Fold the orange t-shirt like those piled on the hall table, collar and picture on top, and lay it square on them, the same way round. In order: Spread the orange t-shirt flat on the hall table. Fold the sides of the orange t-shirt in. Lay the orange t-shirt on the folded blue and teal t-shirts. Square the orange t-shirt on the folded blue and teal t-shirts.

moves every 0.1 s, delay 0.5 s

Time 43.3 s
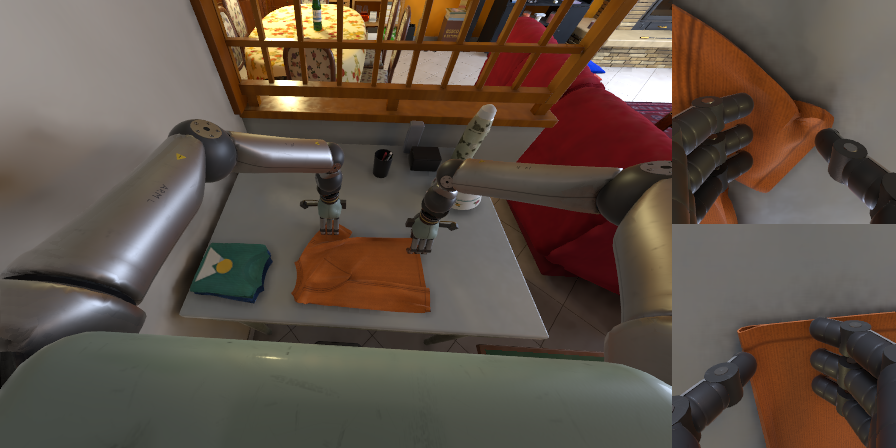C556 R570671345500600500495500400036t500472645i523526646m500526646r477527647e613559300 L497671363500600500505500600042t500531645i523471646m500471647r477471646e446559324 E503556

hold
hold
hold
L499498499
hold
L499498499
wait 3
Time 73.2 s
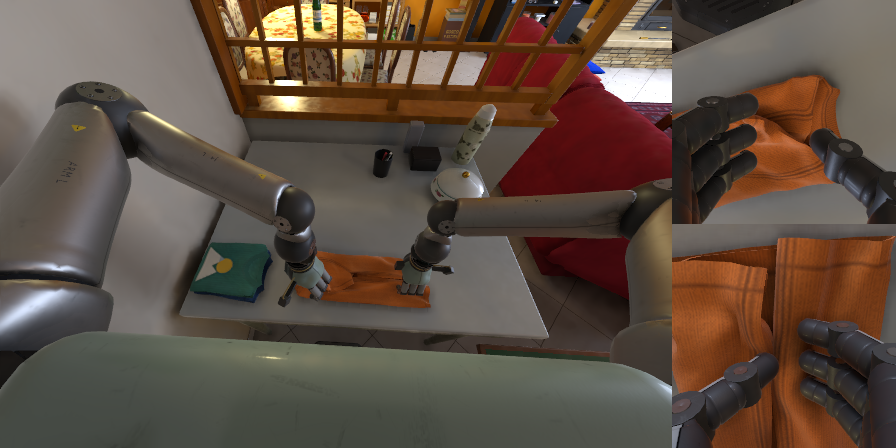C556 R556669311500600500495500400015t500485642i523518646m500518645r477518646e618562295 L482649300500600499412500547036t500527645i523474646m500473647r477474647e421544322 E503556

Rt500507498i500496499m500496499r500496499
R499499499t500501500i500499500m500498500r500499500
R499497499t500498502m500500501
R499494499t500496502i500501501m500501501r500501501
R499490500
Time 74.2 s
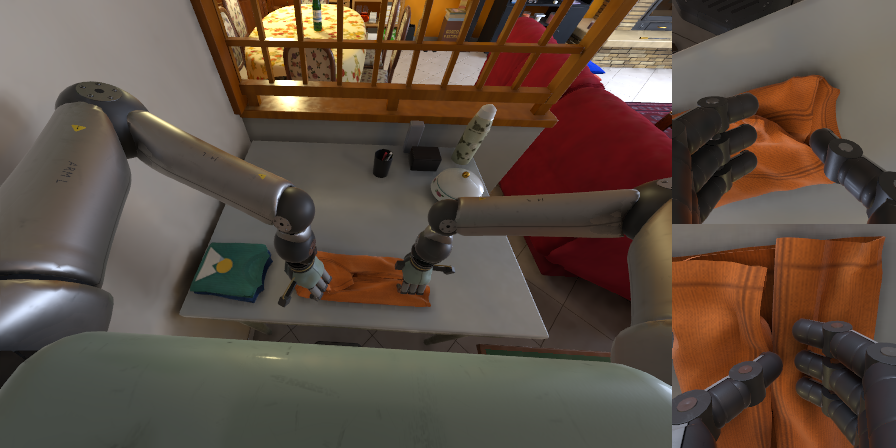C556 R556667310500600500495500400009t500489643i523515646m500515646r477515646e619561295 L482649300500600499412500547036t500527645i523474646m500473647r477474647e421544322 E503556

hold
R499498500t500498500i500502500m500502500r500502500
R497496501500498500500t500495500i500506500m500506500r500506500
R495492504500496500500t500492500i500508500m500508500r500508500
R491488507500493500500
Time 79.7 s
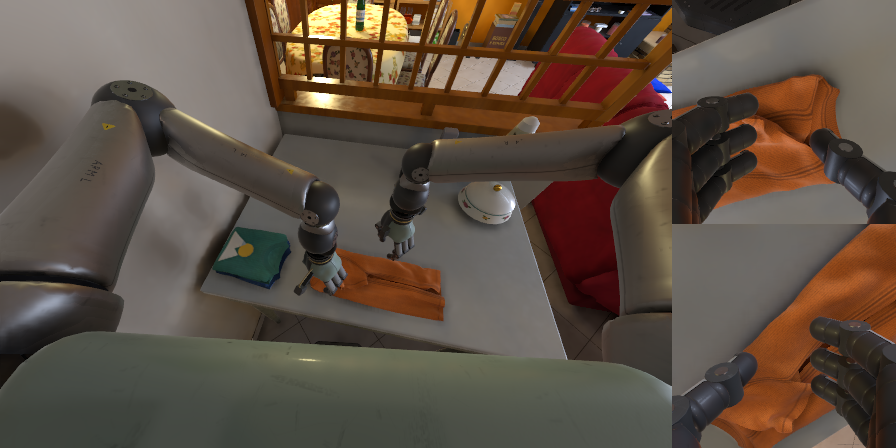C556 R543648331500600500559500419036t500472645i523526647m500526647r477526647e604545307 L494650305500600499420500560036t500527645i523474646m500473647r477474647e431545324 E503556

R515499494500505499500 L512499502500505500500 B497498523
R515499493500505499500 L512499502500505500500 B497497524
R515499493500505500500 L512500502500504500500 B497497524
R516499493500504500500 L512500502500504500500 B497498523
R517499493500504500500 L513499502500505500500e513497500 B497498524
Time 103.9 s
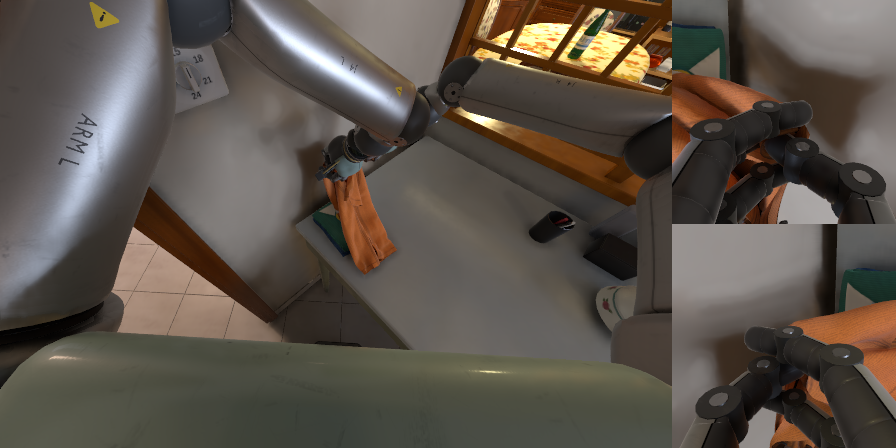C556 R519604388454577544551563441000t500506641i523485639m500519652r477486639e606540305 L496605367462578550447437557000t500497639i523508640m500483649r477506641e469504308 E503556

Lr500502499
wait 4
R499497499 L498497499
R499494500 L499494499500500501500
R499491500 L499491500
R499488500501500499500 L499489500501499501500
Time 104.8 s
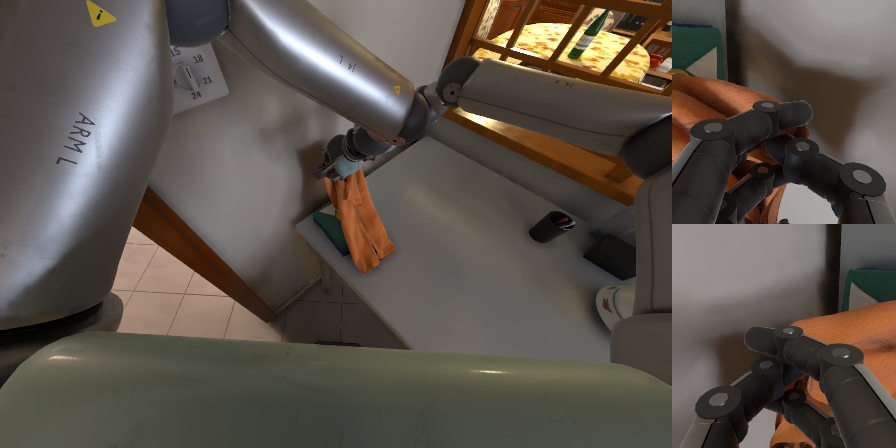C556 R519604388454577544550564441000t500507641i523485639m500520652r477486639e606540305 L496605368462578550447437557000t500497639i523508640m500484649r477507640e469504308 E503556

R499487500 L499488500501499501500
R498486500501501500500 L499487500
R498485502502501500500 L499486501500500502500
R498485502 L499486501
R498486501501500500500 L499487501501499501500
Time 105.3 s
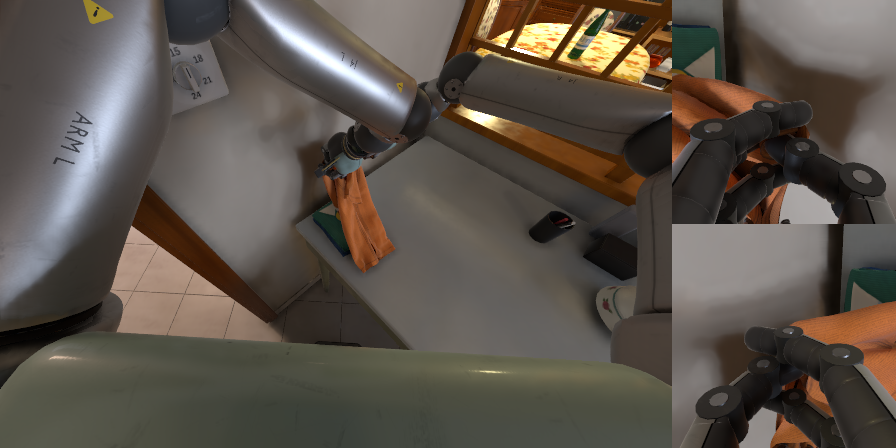C556 R519602388454577544550564442000t500506642i523485639m500519652r477486639e606538305 L496603368461577550447437557000t500497639i523508640m500484649r477507640e470503307 E503556

R498486502501500501500 L498487502502499501500
R497486502501500501500e497493500 L497487502502500501500e503495495
R497486503501500501500 L497487502502501501500
R496487503501500502500 L496487501
R496486503501500502500 L495488502502500500500
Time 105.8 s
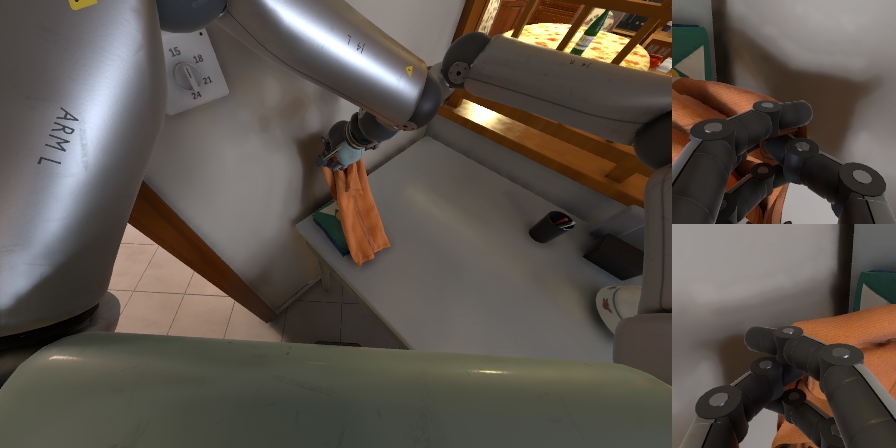C556 R519594389455576546550565443000t500507641i523485639m500520652r477486639e606535305 L496596369458576550449435556000t500497639i523508640m500484649r477507640e471500305 E503556

R496488503501500502500 L495489503502500500500
R496489503501500502500 L496490503502500501500
R497492502 L497492502
R497493501501499501500 L497494500501500500500
hold
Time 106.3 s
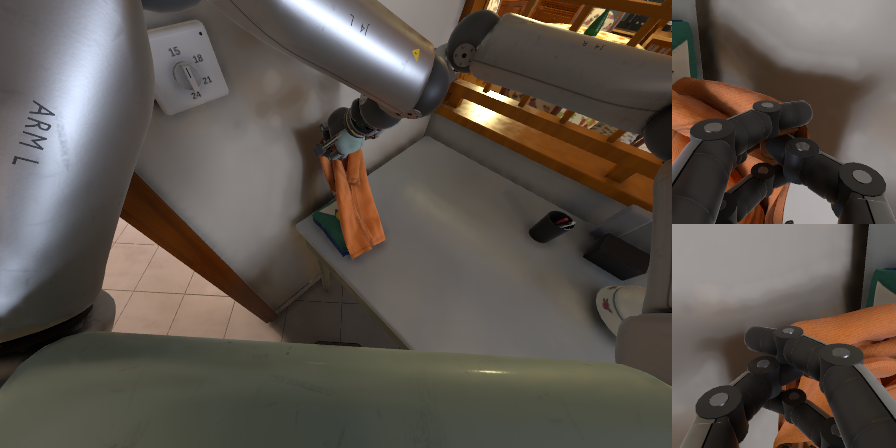C556 R517587392452574547548567444000t500506642i523485639m500519652r477486639e605532305 L495589371457573553450432554000t500497639i523508640m500484649r477507640e470497303 E503556

L498498499
hold
hold
hold
hold
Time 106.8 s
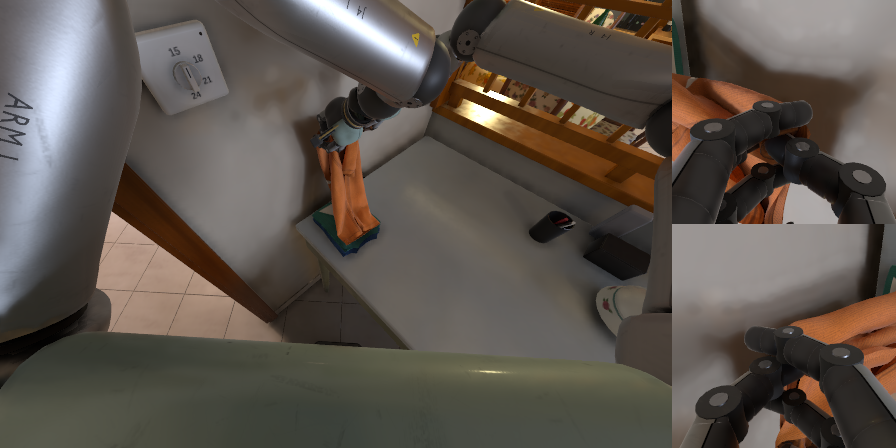C556 R516583393450572548547569445000t500507641i523485639m500519652r477486639e604531305 L494585372457572555450430552000t500497639i523508640m500484649r477507640e469495302 E503556

R499499498
hold
hold
hold
hold
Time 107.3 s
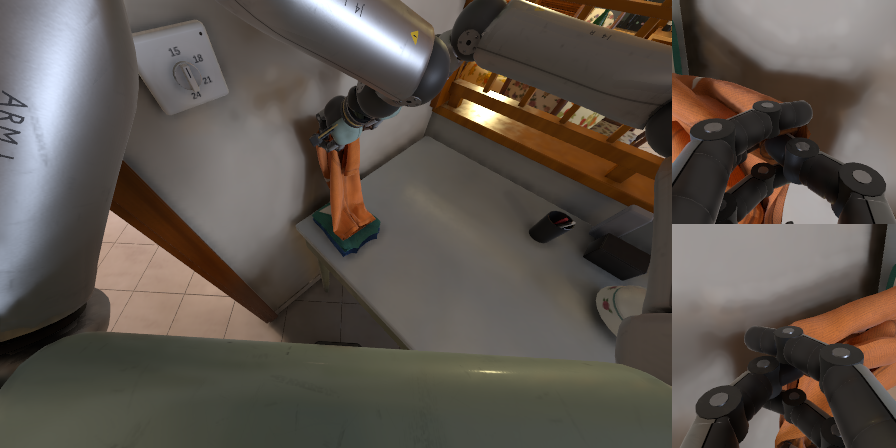C556 R516583393450572548547569445000t500506641i523485639m500519652r477486639e604531305 L494585373457572555450430552000t500497639i523508640m500484649r477507640e469495302 E503556

hold
hold
R498499498
hold
hold
R499499499
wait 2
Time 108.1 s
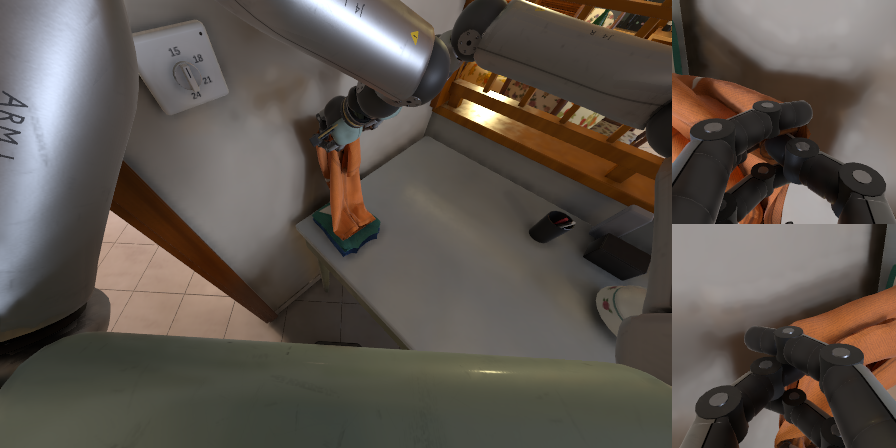C556 R516583393450572548547569445000t500506641i523485639m500519652r477486639e604531305 L494585373457572555450430552000t500497639i523508640m500484649r477507640e469495302 E503556

hold
hold
hold
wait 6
R500499497 L500499497
R502498495 L502499495
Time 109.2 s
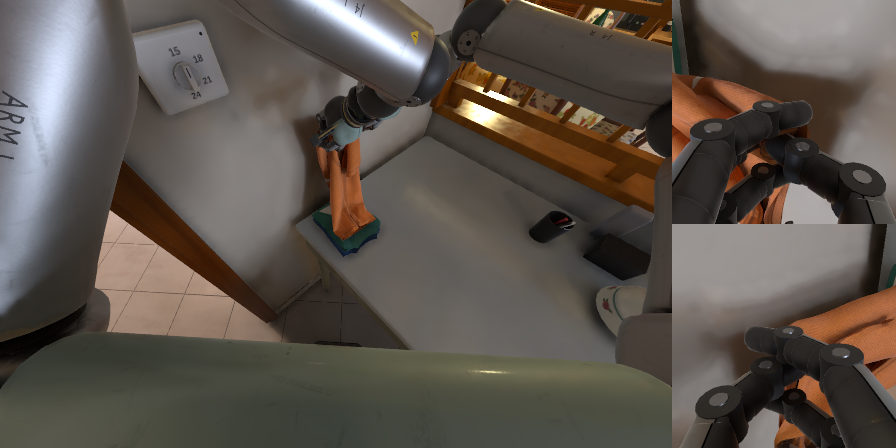C556 R516583393450572548547569445000t500506641i523485639m500519652r477486639e604531305 L494585373457572555450430552000t500497639i523508640m500484649r477507640e469495302 E503556

R504498493500501499500 L504499492
R505498491 L505498491499500500500
R506498488499500499500 L506498489
R508498488 L508498488499500499500e509497493
R509497487500500499500 L509498487e510496492
R509497487500500499500 L508497487
R509497487499500499500 L508498487499500499500
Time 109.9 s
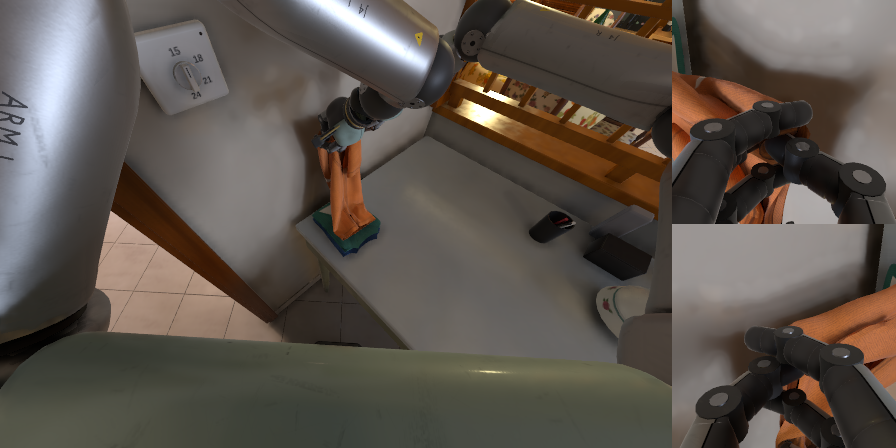C556 R518582391451572549547569445000t500506641i523485639m500519652r477486639e607531303 L496585370457572555450431552000t500497639i523508640m500484649r477507640e471495301 E503556

R508498487499500499500 L508498487
R508498487 L508498487499500500500
R508498487500500498500 L508498487499500500500e505504501
R508498487 L509498487499499499500e504505502
R508498487499500499500 L508498488499499499500e503506503
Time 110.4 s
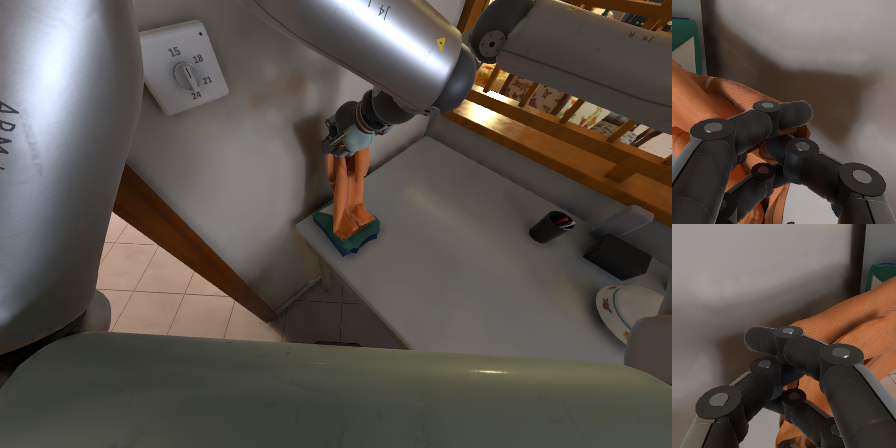C556 R523582385452573548548568444000t500506641i523485639m500519652r477486639e612531299 L501584365458573554450432553000t500497639i523508640m500484649r477507640e474493298 E503556

R508498487 L507498489499500500500e504505502
R507498488499500499500 L503499492499500500500
R504498493 L500499496
R500498497
hold
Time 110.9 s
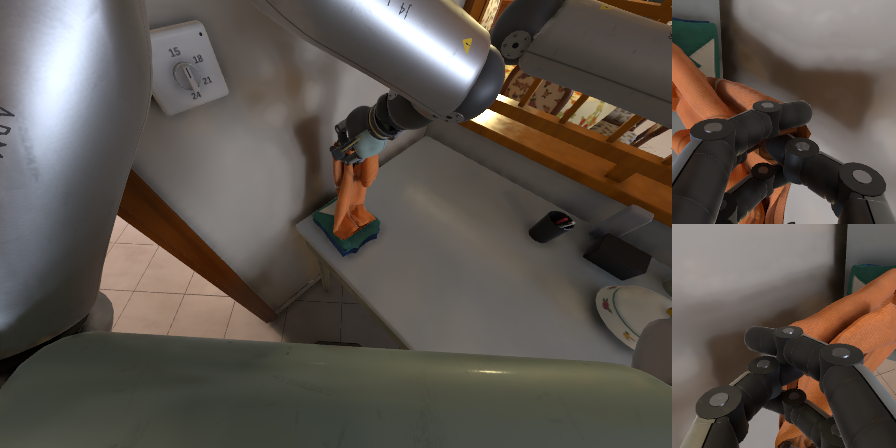C556 R527581379453575548549566444000t500506642i523485639m500519652r477486639e616530295 L505583359458574552449433554000t500497639i523508640m500484649r477507640e476494297 E503556

hold
hold
hold
hold
hold
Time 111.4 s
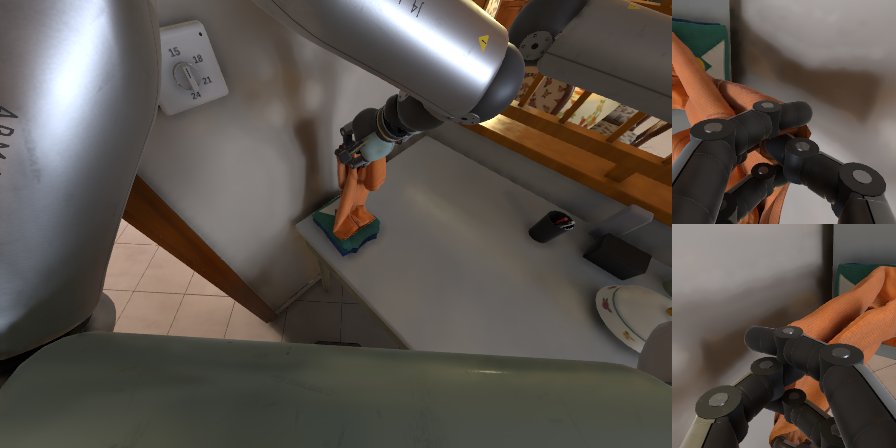C556 R531581375454576547550565443000t500506641i523485639m500519652r477486639e619530293 L508583356458575551449434555000t500497639i523508640m500484649r477507640e476494298 E503556

hold
hold
hold
hold
hold
Rm500463484
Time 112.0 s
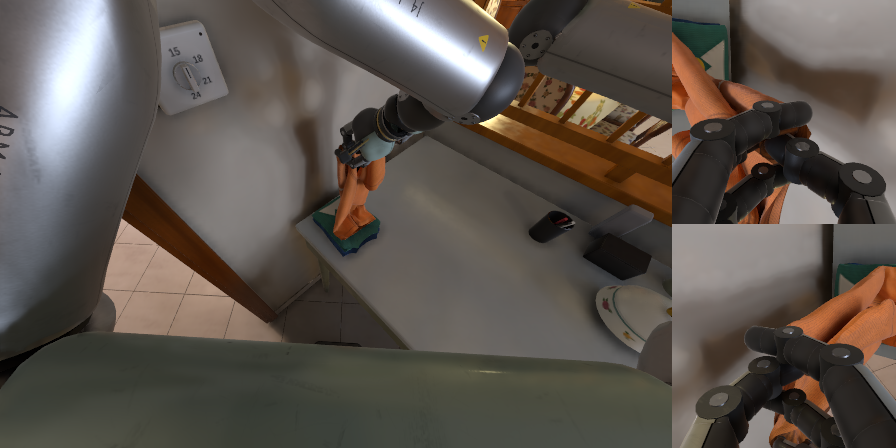C556 R531581375454576546550565443000t500506641i523485639m500519652r477486639e619530292 L508583356458575551449434555000t500497639i523508640m500484649r477507640e477494298 E503556

R498499499 L498500499
R497499501 L497500501
R495499504501500500500 L495499503
R493499506 L492499505e499499500
R491500507 L490499507e499498499
R490499509501501500500 L489499508501500500500e499498499
R489499510 L489499509e499498499
R489499511501500501500 L488499510
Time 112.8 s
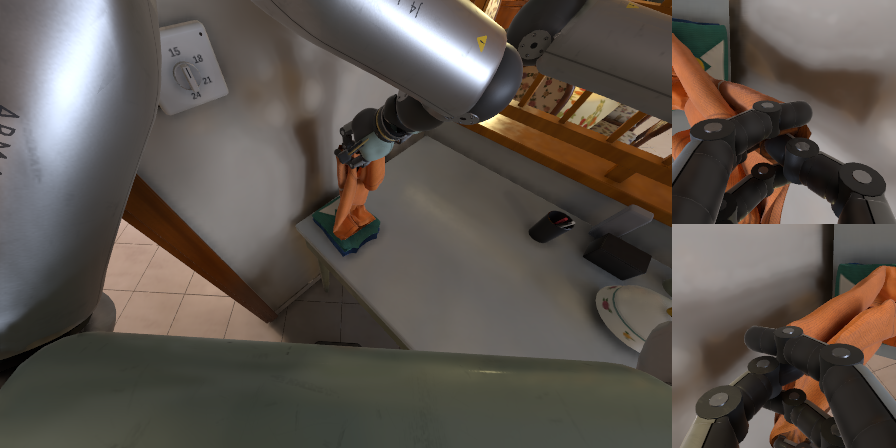C556 R530581376454576547550565443000t500506641i523485639m500519652r477486639e619530293 L507583357458575551449434555000t500497639i523508640m500484649r477507640e476495298 E503556

R489500511 L488500510
R489500511501500500500 L488500510501500501500
R488500511501500500500 L488500510
R489500510 L488500509
R489500509501501500500 L489499508
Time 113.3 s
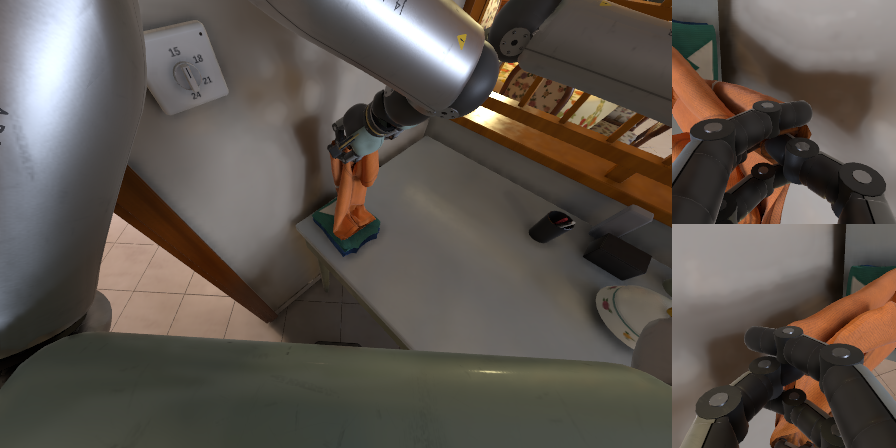C556 R526581381454575548549566443000t500506641i523485639m500519652r477486639e614530298 L502583362458575551449434555000t500497639i523508640m500484649r477507640e474493297 E503556

R490500509502501501500 L489499508
R489501509 L489500508501500501500
R490501509 L490501507
R490502508501500500500 L490502507501500501500
R490503508501500501500 L489504508502500500500
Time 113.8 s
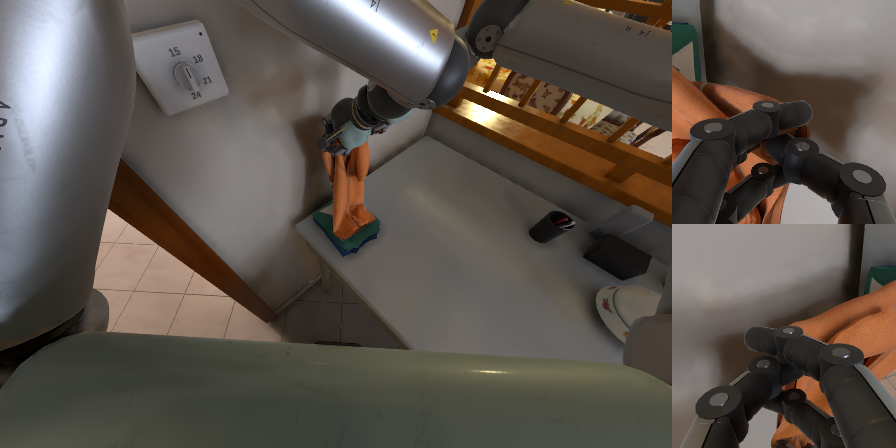C556 R520581388453574548549567444000t500506642i523485639m500519652r477486639e607530302 L497584368457574552450433554000t500497639i523508640m500484649r477507640e471493299 E503556

R490506507501499502500 L490506507502501500500
R491508507501499502500 L490508507502501501500
R491509507501500502500 L491510506
R491511506 L492511506502500500500
R492511505501500501500 L492510505502500500500
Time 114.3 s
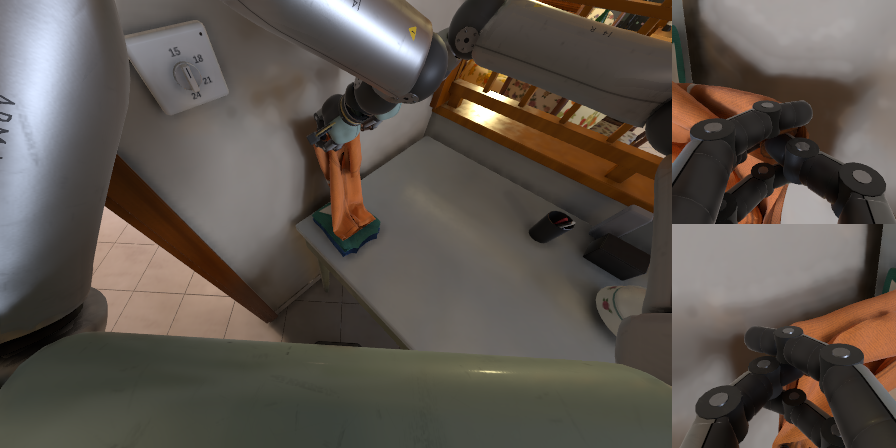C556 R515583393453573550548569445000t500506642i523485639m500519652r477486639e602531306 L491585373456572553451431553000t500497639i523508640m500484649r477507640e468494302 E503556

R493508504 L493509503
R495507502501500501500e495503503 L494507502501500500500
R496504502 L496505501
R497502500 L497502500
R498501499
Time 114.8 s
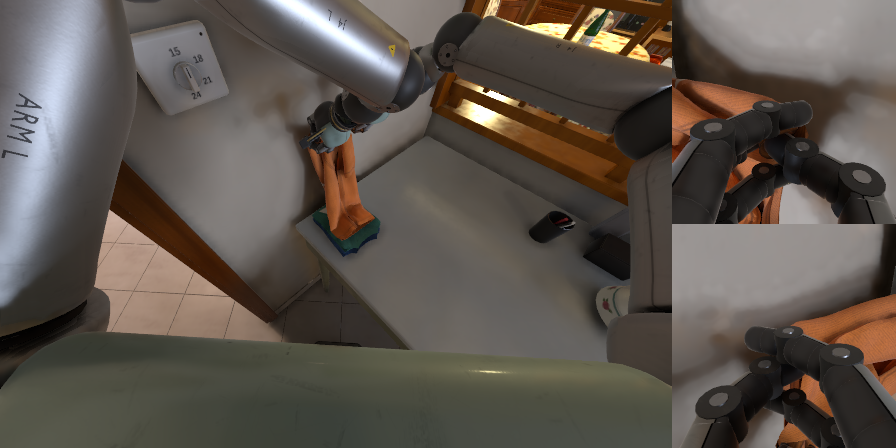C556 R510588398450571550546571446000t500506641i523485639m500519652r477486639e599536308 L487590377456570556452429551000t500496639i523508640m500484649r477508640e467498305 E503556

L499499499
hold
hold
hold
hold
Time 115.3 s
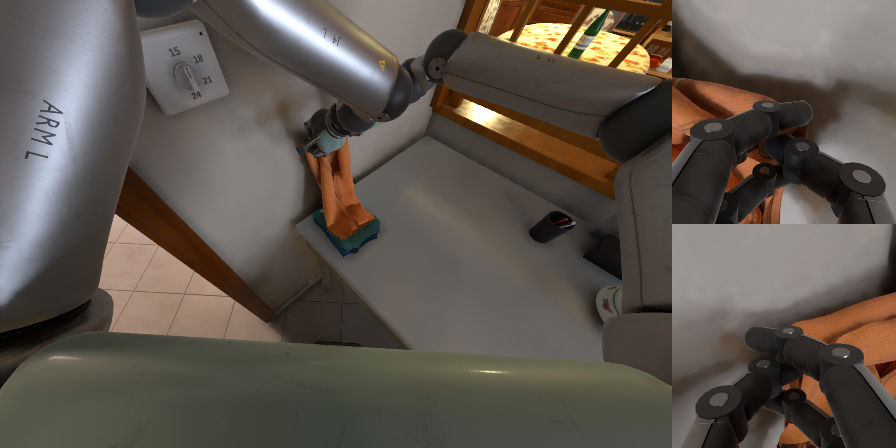C556 R508592400449569551545572447000t500506642i523485639m500519652r477486639e598537309 L485593379456570556452428551000t500496639i523508640m500484649r477508640e467499306 E503556

hold
hold
hold
hold
R499500499 L498501499
R499502499 L498503499
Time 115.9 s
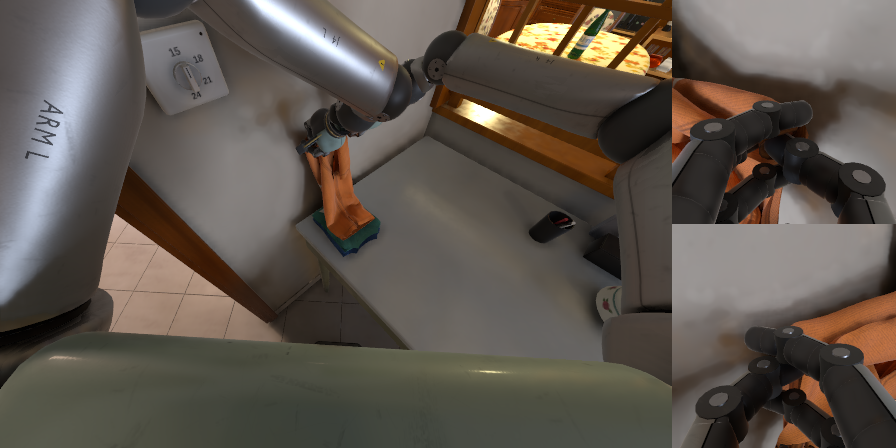C556 R508592400449569551545572447000t500506642i523485639m500519652r477486639e598537309 L485593379456570556452428551000t500496639i523508640m500484649r477508640e467499306 E503556

R498506499 L498506498
R498508498 L498508498500500501500
R498509498 L498509499
R498509498 L498509499
R497510498 L497509498
R497510498 L497510498
R497510499 L497510499
R498510499501500499500 L498509499
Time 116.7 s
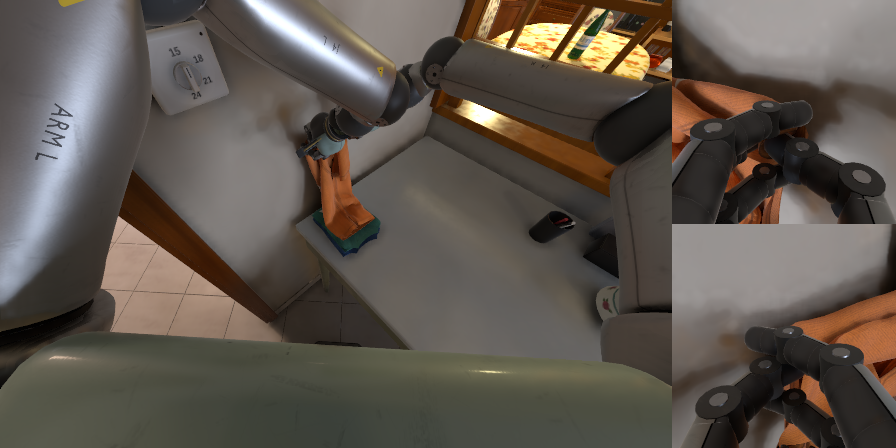C556 R508595400449569551545572447000t500507641i523485639m500519653r477486639e598539309 L485597379455569556453428551000t500496639i523508640m500484649r477508640e468502307 E503556

R498510498 L498509499499499501500
R497509498 L497510498
R498509499 L497510498
R498510498 L497510499
R497509498 L497509499
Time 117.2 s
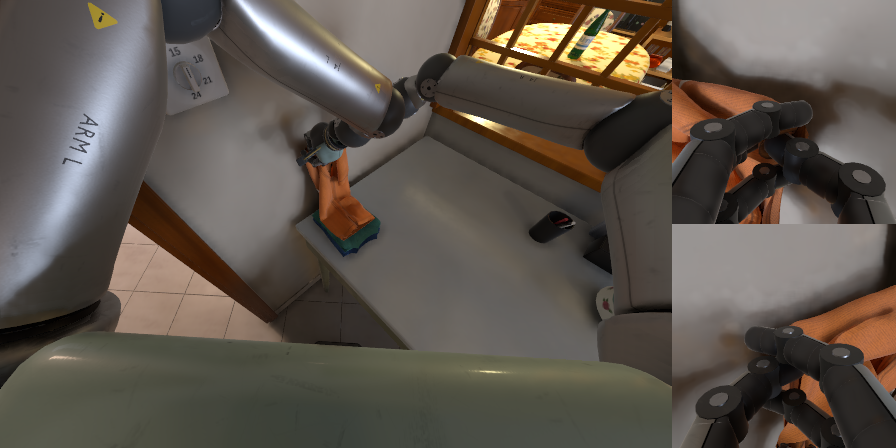C556 R507601400449569551545572447000t500506642i523485639m500519652r477486639e597542310 L484602379455569556453428551000t500496639i523508640m500484649r477508640e468505309 E503556

R497508498 L498507499
R498505499 L498506498
R499503499 L499504498
R499501498
R499500498 L499499499
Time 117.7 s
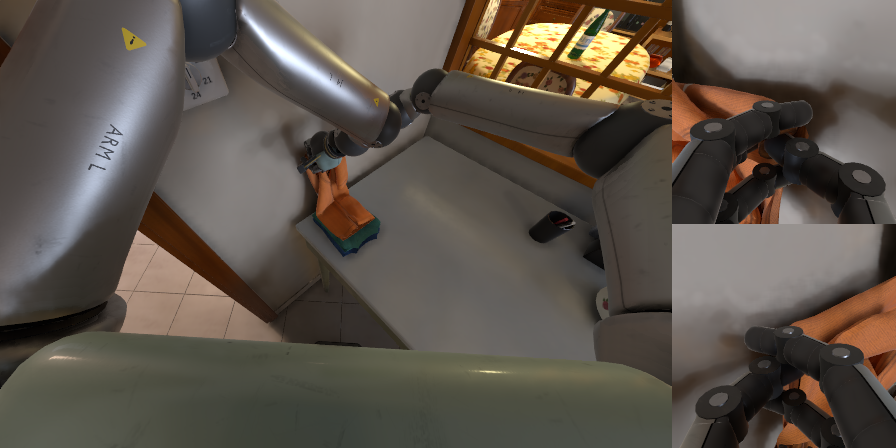C556 R507607399450569552546572448000t500506642i523485639m500519653r477486639e597545310 L483608379454569555453428551000t500496639i523508640m500484649r477508640e469509311 E503556

hold
hold
hold
hold
hold
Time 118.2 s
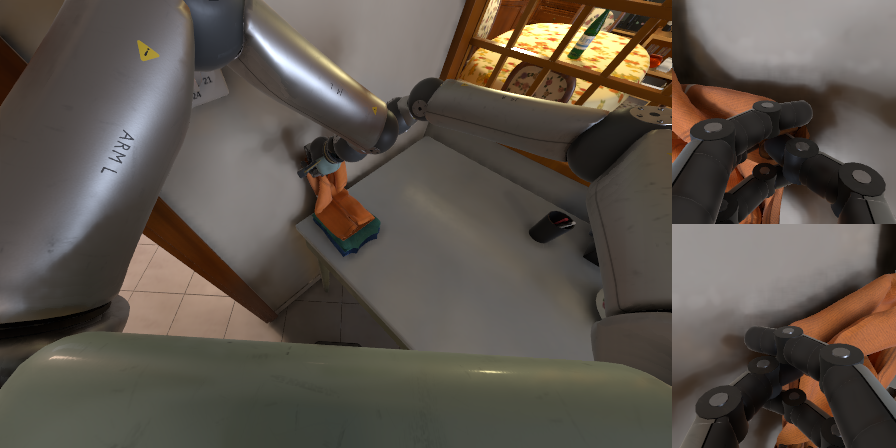C556 R506609399450569552546572448000t500506642i523485639m500519652r477486639e596546311 L483611379454569555453428551000t500496639i523508640m500484649r477508640e469510312 E503556

R500500497 L500501497
R502502495500501499500 L502502495
R504504494 L504503494499500500500
R505504492499500499500 L505504492
R507506490 L506506490499500499500
R508508489499500499500 L508508489498500498500
R508509489499500498500 L508509489
R508509489499500498500 L508509489498500499500
